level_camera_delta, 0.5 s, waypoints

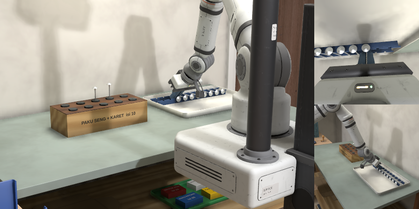R 65 481 1906, -40 71 58, -83 0 -56, 3. Base. Camera 506, 0 26 97, 100 0 0

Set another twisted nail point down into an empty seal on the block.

R500482500500499500497 B500500501
